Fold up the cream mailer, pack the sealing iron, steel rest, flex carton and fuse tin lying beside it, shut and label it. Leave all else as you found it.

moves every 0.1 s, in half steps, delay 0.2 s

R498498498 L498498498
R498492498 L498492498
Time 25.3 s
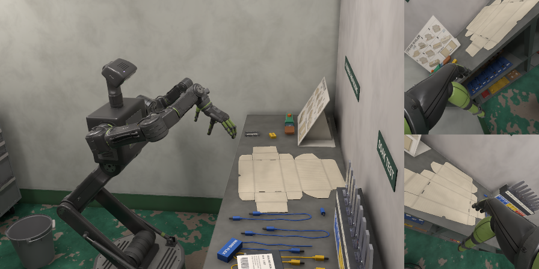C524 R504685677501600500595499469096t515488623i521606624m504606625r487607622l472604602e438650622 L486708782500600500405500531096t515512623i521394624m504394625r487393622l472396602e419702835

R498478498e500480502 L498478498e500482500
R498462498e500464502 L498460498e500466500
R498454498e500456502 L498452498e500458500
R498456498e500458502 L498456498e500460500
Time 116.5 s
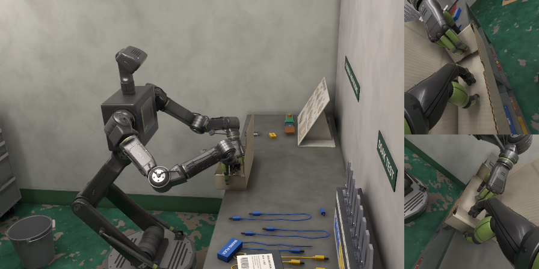C524 R508733657499600496522504597045t515517625i524576625m507577625r490541566l479539560e439704616 L519740697507600503496497600029t515476624i524432624m507431625r490460567l478461559e477713778

hold
Rt500505499
Ri500498500m500498500r500500499l500500499 Li502475502
Rt500507498i500496499m500496499r500500497l500500498 Li502475503
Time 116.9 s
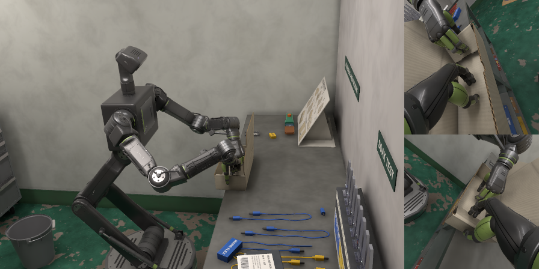C524 R508733657499600496522504597041t515522625i524577626m506578625r490541566l479539560e439704616 L519740697507600503496497600029t515476624i524432624m507431625r490460567l478461559e477713778

Rt500507498i500495499l500500497 Li502476503
Rt501509498i499495499m500496499r500500497 Lm499499501
R502502500t501510499m500496500r500500497l500500498 Lm500499500
R502502498t501511498i499495499l500500498
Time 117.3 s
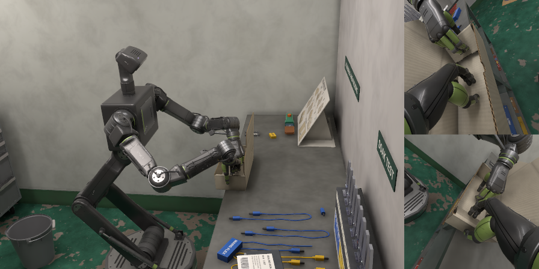C524 R508734657499600496522504597037t515523624i524575625m506576625r490540564l479539558e439704616 L519740697507600503496497600028t515476624i523433624m507431625r490460567l478461559e477713778

R502502496t501512498m500496500r500500497l500500498
R501502494t501513497i500494499m500494498r500500497l501501498
R501502494m500494498l501501498
R501502494i500494499m500494498r499501497l500501498
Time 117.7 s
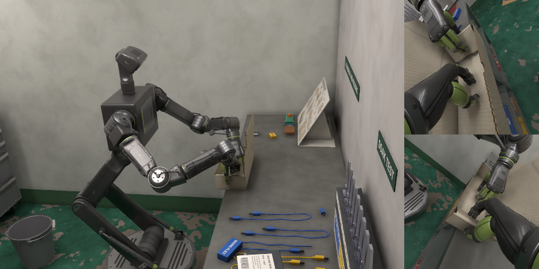C524 R508734656499600496522504597032t515526624i523573625m506574625r491540561l479540555e439704616 L519740697507600503496497600029t515476624i523434624m507430625r490460567l478461559e477713778

R501502494t501510498i500494500l500500498
R501502494m500496499l500500498
R501502494i499494499m500496499r500501498l500501498 Li502474502
R501502492t500508498i499493498m500495499
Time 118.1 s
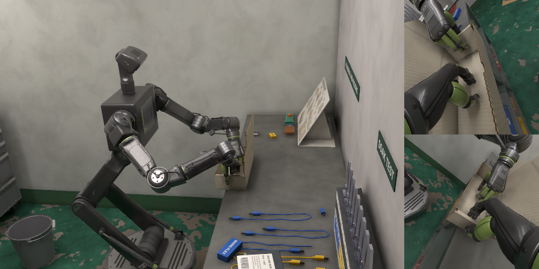C524 R507734655499600496522504597024t515531623i524570625m506570624r490541558l479541552e438704615 L519740697507600503496497600029t515476624i523433624m507430625r490460567l478461559e477713778

R501502492t500508498i499493498r500501499
R501504492r500501499
R501502492i500494499m500496499
R501502490
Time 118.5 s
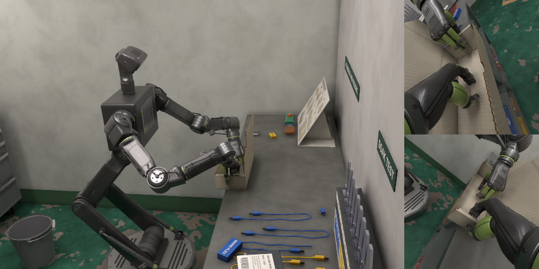C524 R507734654499600496522504597018t515535622i523568624m506568624r490542556l478542551e438704615 L519740697507600503496497600029t515476624i523433624m507430625r490460567l478461559e477713778

R501504490i499493499m500495499
hold
Rt500504499i499492498
Rm499494498 Li503476502
R501504492
Rt501511497i499489497m499491497r500500501l500500501 Li503477503
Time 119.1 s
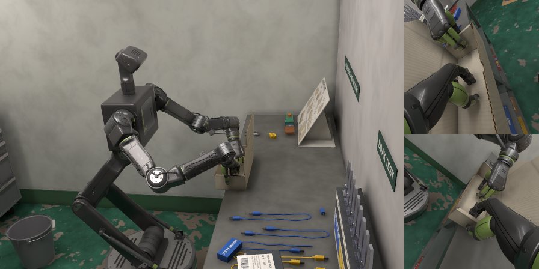C524 R507734653499600497522503597017t515536622i524568625m506568624r490543556l478542551e437704614 L519740697507600503496497600029t515476624i523432624m507430625r490460567l478461559e477713778

R501504492492500503500t503522491i498483495m500486495
R501506494484500503500t503522491m500485495r500500502 Lt500498500i501487503
R501506494482500504500t503523490i498481494m500483494 Lt501500500i501492502
R501508492486500503500t502524489
R499506490500500502500t503526488m499483493 Lt500501500i501490503
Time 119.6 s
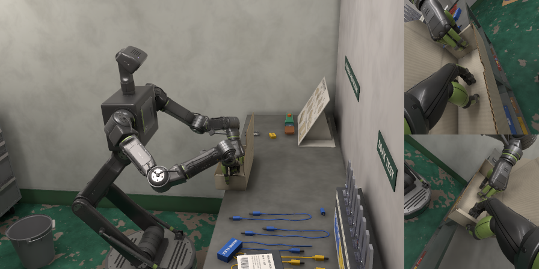C524 R507734653499600491522509597016t515537623i524567625m506568624r490542557l478542552e438703615 L519740697507600503496497600028t515475624i523433624m507430625r490460567l478461559e477713778

R499502486512502499500t503527487i497481494 Li501489503
R499500486518502496500t503528486m499482492 Li501488504
R499496486520500496500t503528486i497480493r500500499 Li501486504m499500501
R501494488520500496500i498478492m499481492
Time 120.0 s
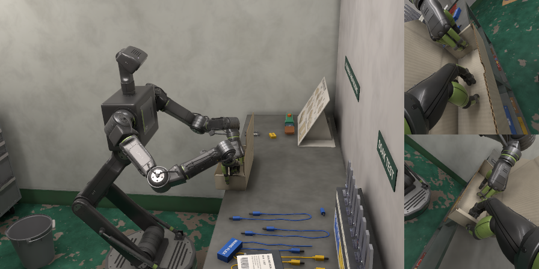C524 R507734653499600495522505597015t515538622i524567625m506568624r490542558l478542552e438704614 L519740696507600504496497600028t515476624i523435624m507431625r490460567l478461559e477713777

R501490490520500496500 Li502483504m500500501
R501486490520500494500t504529486i497476491m499479491 Li502482504m500499501
R501486490520502494500t504531484i496477491m500480491 Li502481503
Rt505533482i496477490m500480490 Li502480503
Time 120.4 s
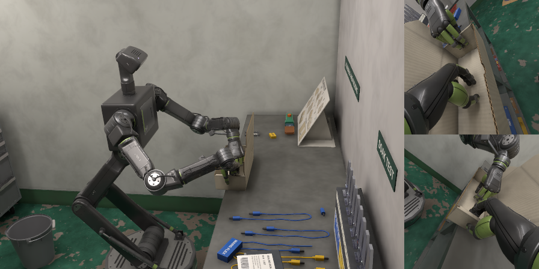C524 R507734653502600508522492597011t515539622i524565625m505565624r490543557l478542552e435706614 L519740696507600503496497600027t515476624i523436624m506431625r490460567l478461559e477713777

Rt505535480i497477490m500480489 Li502479503m500499500
Li502478503
Li503477503
R505488494502502500500t506534481i500481492m504484491r500500498l500500499 Li503476503
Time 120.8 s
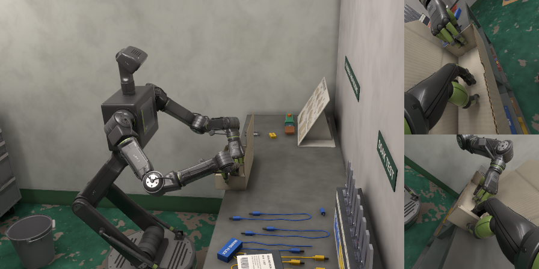C524 R506734653504599516521484596004t514540622i520559624m502559623r490543558l478542552e433708613 L519740696507600503496497600028t515476624i523435624m506430625r490460567l478461559e477713778

R506492496492502503500t504527487i501485494m505487494
R506496497480502504500t503520492i502489496m504491496 Li503475502
R504500502476502506500t501516494i502490497m500493497
R502504502476500506500t499513495i501492497 Li502474502m500501500
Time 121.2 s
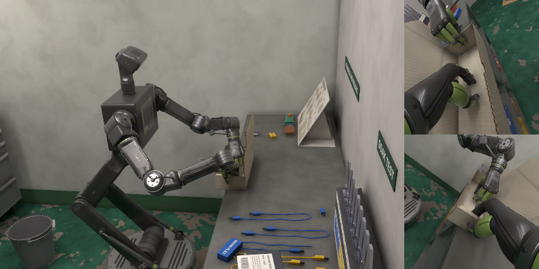C524 R507734652503599511522489597003t515541623i521559624m506559624r490543556l478542551e434707613 L519740697507600503496497600029t515476624i523434625m506430625r490460567l478461559e477713778

R502504500482500504500t499511495m499494497
Rt499510496i499493498m500495498
Ri499494498m500496498 Li502474502
Rt499509497i499495499m500497499
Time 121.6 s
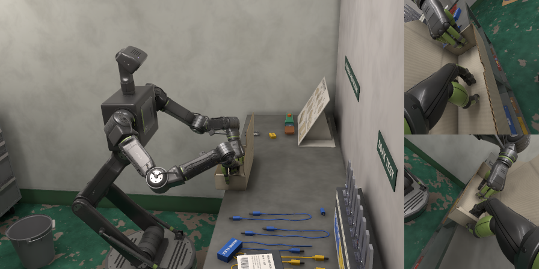C524 R507734653500600497522503597005t515539623i524559624m506559623r490543556l478542551e437704614 L519740697507600503496497600029t515476624i523433624m506431625r490460567l478461559e477713778

Li503474502
R502510496t498508497
R502520496i499495498 Li503473502
R500528496m500497499
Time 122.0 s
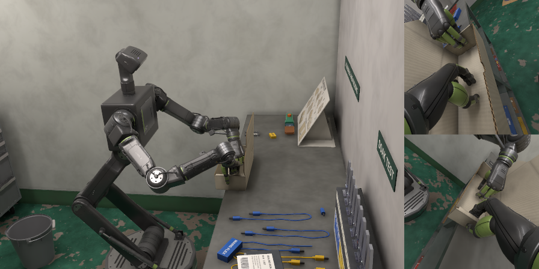C524 R507734653500600497522503597005t515539623i523559624m506560623r490543556l478542551e437704614 L519740697507600503496497600029t515476624i523433624m506431625r490460567l478461559e477713778

R500534496
R502534496t502511497i500497500m500498500
Rt502511496
hold
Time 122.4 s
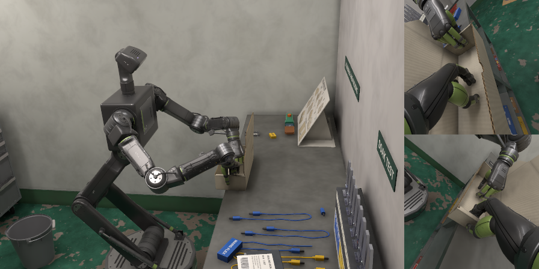C524 R507734653501600497522503597005t515539623i523559624m506559623r490543555l478542551e437705614 L519740697507600503496497600029t515476624i523432625m506431625r490460567l478461559e477713778

hold
hold
R499524494t502515495i499495498m500496499r500499501l501500501 L498526502i504474501
R499516494t504528486i498488495m500490495r500499502 L498510502
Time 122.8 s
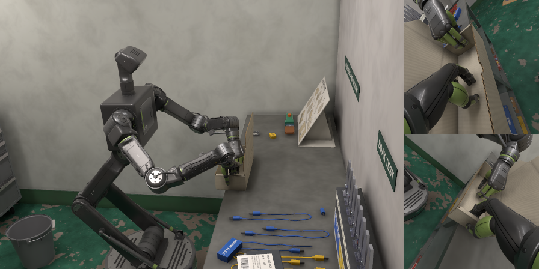C524 R507735653502600496522503598005t515539623i524559625m506559623r490544555l478542551e437705614 L519740697507600503496497600029t515476624i523432625m506431625r490460567l478461559e477713778

R500508496t506539477i497482492m499484492 L498496500i504475501
R502502496t506539476i497481491m499484491 L502484498
R517502492m499483491 L518478494i501495500
R533502491r499500500 L534478493i498517500
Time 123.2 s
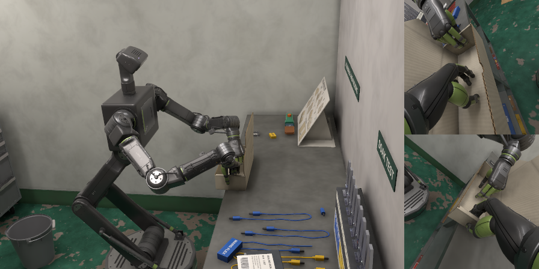C524 R507734653501600496522504598003t516541623i524559624m505559623r490543556l478542551e437705614 L518739698506600506496494600041t515476624i527409626m506431625r490460567l478461559e477712778

R541502492500500502500 L540482493i497522499
R544502494l500500499 L540484493500498500500i497519499
R544502494 L540484495
R543500492 L540484493i499504500
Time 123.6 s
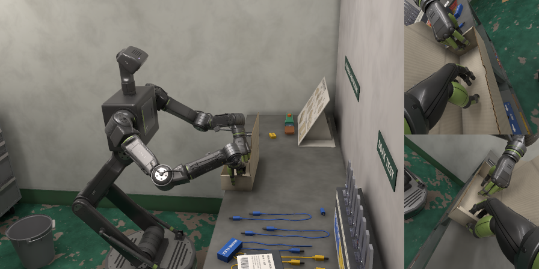C524 R515734650500600497522503598003t515540623i526558624m500558623r489543556l478542551e442702617 L526735696506600507495493600033t515476624i525425626m506431625r490460567l478461559e481708774

R543500492 L542484492
R543500492500498500500i494480491m504483491 L542484492
R543500492 L542484492500498498500
R540500493498500500500 L538486493
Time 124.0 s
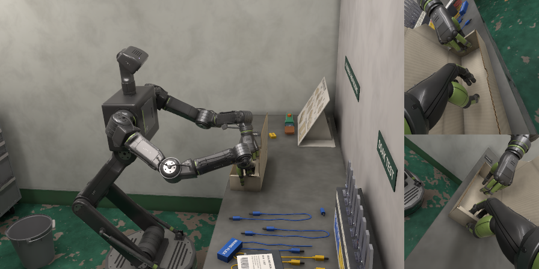C524 R524734648499600497521503598003t515540623i525558624m501558623r489543556l478542551e450697622 L535732694506600508495493600030t515476624i523431626m506431625r490460567l478461559e484702768

R524500496t504539476i501481491m497485492 L522492496
hold
L498498502
hold
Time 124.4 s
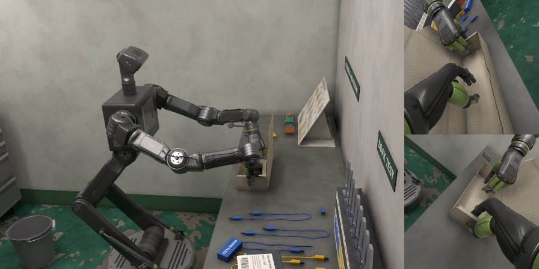C524 R531735647499600497520503598003t517541623i521559624m508558623r489543556l478542551e457691629 L542730693506600508494493600030t515476624i523431626m506431625r490460567l478461559e487696763

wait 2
L496498504
L497500506
Rt502538476
L498498502
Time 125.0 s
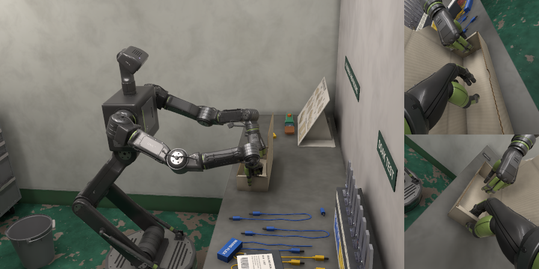C524 R531735647499600496521504598003t518541623i524559624m508558623r489543556l478542551e457691629 L542730693507599508494493600030t515476624i523431626m506431625r490460567l478461559e487696763

hold
hold
Rt500527487i497487495m498489495 L500486500
R496498502t500507498i499497499m499497499 L500476498
Rt500499500i500502500m500501500 L500474498
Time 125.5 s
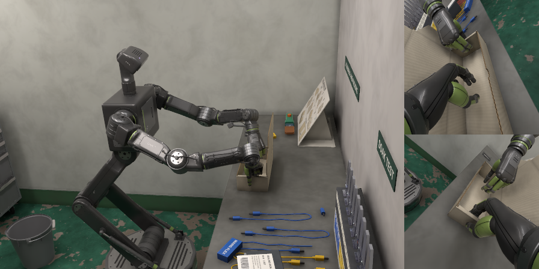C524 R531735647499600496521504598003t517541623i524559624m507558623r489543556l478542551e457691629 L542730693507599508494493600030t515476624i523431626m506431625r490460567l478461559e486696764

R498498502t500497500i501503500m501503500 L498476500
R498496502t500491500i501507500m501507500r500500501l500500501 L498476502
R496490502t498485500i501512500m500512501r501498503l501499503 L498474502
R496464502t498487501i500508501m499509502r500499503l501497504 L498474502
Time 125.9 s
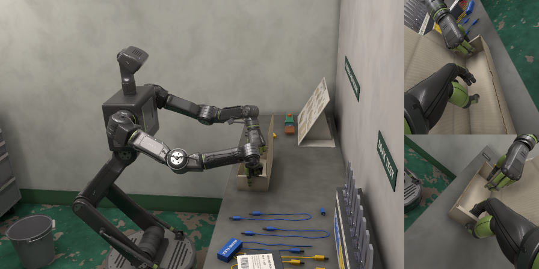C524 R531734647499600496521504598009t517537623i524562625m507561624r489543556l478542551e457691629 L542725693507599508494493600030t515476624i523431626m506431625r490460567l478461559e487694763

R498434500t498493501i500502501m499503501r500498506l501499504 L498474502
R498422502r500499504l500499503 L498474502
R496428502r500500502 L498474502
R496456502r500500502l500500502 L498484502
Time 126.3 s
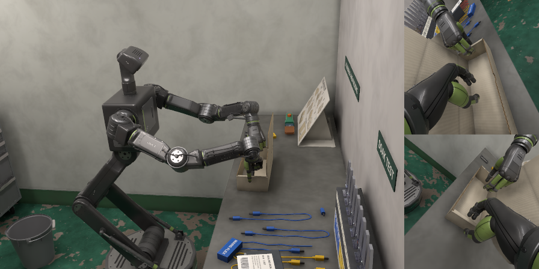C524 R532725647499600497521504598031t515524624i524570626m507570625r490541561l478540555e458688628 L542720693507599508494493600030t515476624i523431626m506431625r490460567l478461559e488692763

Rr500500502l501500502
hold
Rr500500502l501500502
R496496502
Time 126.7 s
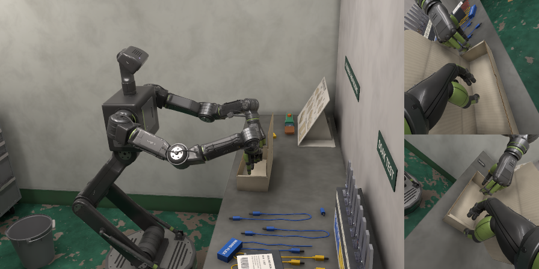C524 R531718647499600497521504598030t515524624i524569626m507569625r490541564l478539557e459684627 L542717693507599508494493600030t515476624i523431626m506431625r490460567l478461559e489690763

R496496502
Rr500499501l500500501 L496496502
hold
hold
hold
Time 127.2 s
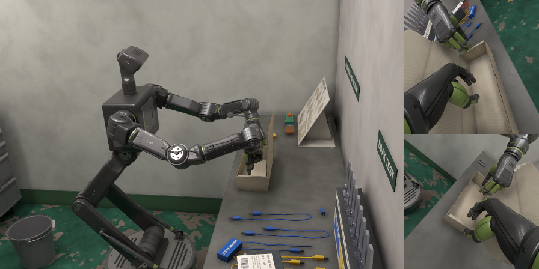C524 R531718647499600497521504598030t515524624i524569626m507569625r490541565l479539559e458684627 L542717693507599508494493600030t515476624i523431626m506431625r490460567l478461559e489690763

R479496488502512500500 L500498546500486500500t500512500i500488500m500488500
R458494474502526500500e449534444 L502496592500472502500t500517500i500483500m500483500
R447492468502532500500e436534435 L501496610502468502500
R447490470502532500500 L501496608502468502500
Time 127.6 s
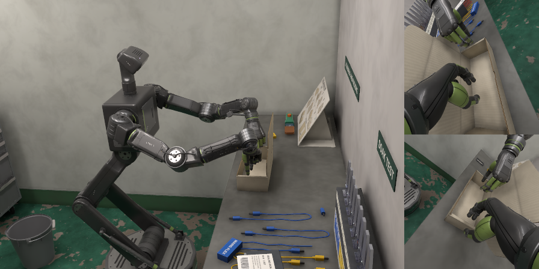C524 R530718646499600497524503597030t515524624i524569626m507569625r490540566l478539560e456686625 L542717696506599508490493599034t515478624i523429626m506429626r490460567l478461559e489692766

R449492468502530500500 L501500608502468502500
R451494468502530500500 L503500606500468502500m500499500
R451494468504532500500 L505498606500468504500
R451494466504532500500 L503498606502468504500
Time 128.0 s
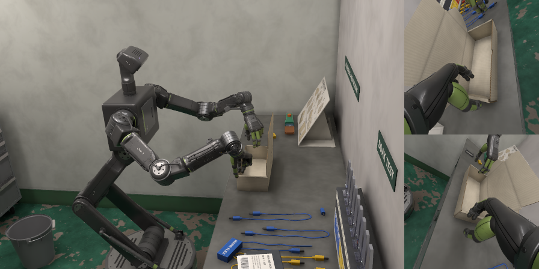C524 R517716638499600498549502587030t515524624i524569626m507569625r490540566l478539560e442693611 L543717723503599510463492592063t515493624i523414626m506414625r490460567l478461559e485698785

R451494466502530500500 L503498606502470502500
R451494468502530500500 L503498606502470502500
R451492468502532500500 L503498606500468502500
R451494468502532500500 L503498606500468502500
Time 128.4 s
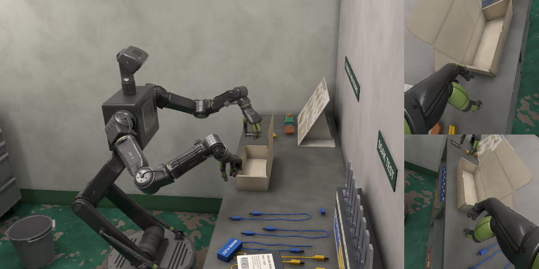C524 R507715630500600500569500572030t515524624i524569626m507569625r490540566l478539560e427696602 L544717747498599511442490581064t515493624i523414626m506414625r490460567l478461559e480699801

R451494468502530500500 L503498606502470504500
R451494466502530500500 L503498606502468504500
R449494464502532498500 L503496606500468502500
R449494464500532498500 L503498606500468502500
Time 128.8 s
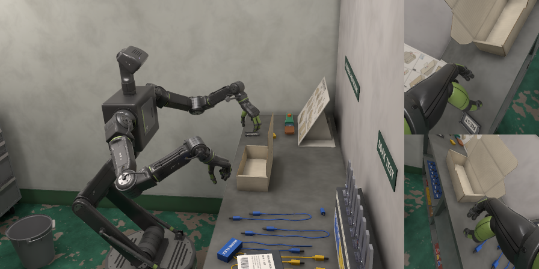C524 R496713623502600501584498554030t515524624i524569626m507569625r490540566l478539560e411695595 L545716771493599510424488564064t515493624i523414626m506414625r490460567l478461559e473699814

R449494466500532500500 L503498606500468502500
R451494466502532500500 L505498602500470502500
R462494473502524500500 L503498582500476502500
R470496478500518500500e451394486 L501498560500482500500
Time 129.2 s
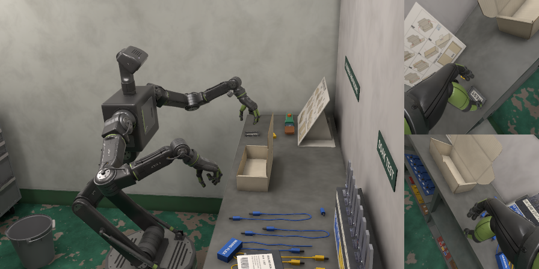C524 R485712616503600501595496532030t515524624i524569626m507569625r490540566l478539560e393687590 L545716794489599507411487543064t515493624i523414626m506414625r490460567l478461559e466696825

R476496482500516500500e457342490 L500498548502486500500
R477494484500514498500e472342504 L500498548502486502500
R470494480500518498500 L501498564500482502500
R459492471500526498500 L504498588500474502500
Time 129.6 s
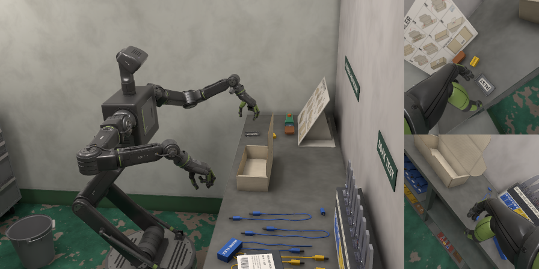C524 R480711612504600501598496520030t515524624i524569626m507569625r490540566l478539560e381663587 L546716806488599506406487532064t515493624i523414626m506414625r490460567l478461559e462694829

R451492468500532498500 L503496604500470500500
R449490466500532498500 L501496606500468500500
R449492466500530498500 L501496608500468502500
R451494468500530498500 L503496606498468502500
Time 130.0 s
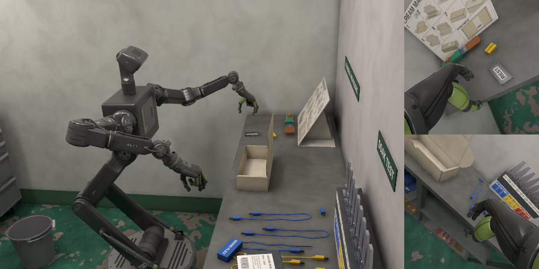C524 R470710606506600500600494499030t515524624i524569626m507569625r490540566l478539560e375638593 L547716827486599502402485511064t515493624i523414626m506414625r490460567l478461559e460691833

R464496477500524500500 L502498576500476500500
R485498489 L501498532
hold
R500500498
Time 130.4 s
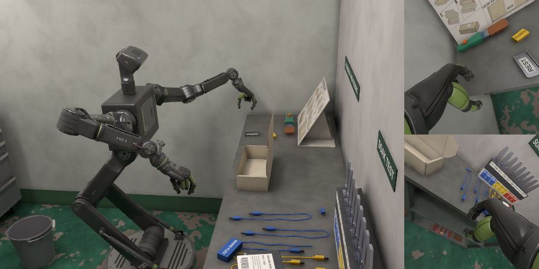C524 R461709600507600499598493480030t515524624i524569626m507569625r490540566l478539560e367628599 L547716846484599498402484492064t515493624i523414626m506414625r490460567l478461559e460687834

hold
hold
R498498500 L498498498
R496496498 L500498496
R494496499
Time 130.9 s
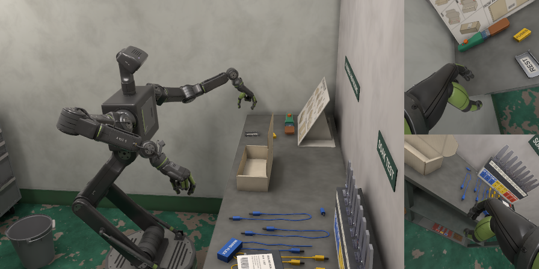C524 R461709600507600499598493480030t515524624i524569626m507569625r490540566l478539560e367628599 L547716846485599499402485492064t515493624i523414626m506414625r490460567l478461559e460686834

hold
hold
hold
B503504496
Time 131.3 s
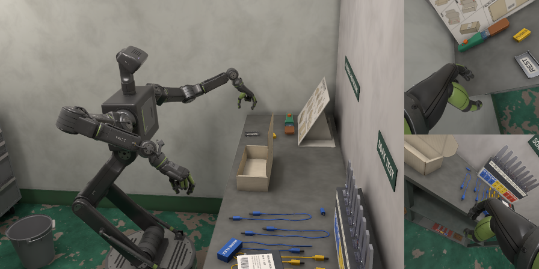C524 R461709600507600499598493480030t515524624i524569626m507569625r490540566l478539560e367627600 L547716846485599499402484492064t515493624i523414626m506414625r490460567l478461559e460687834

B509514487
R502500502 B517526475
B525536465
B531543457
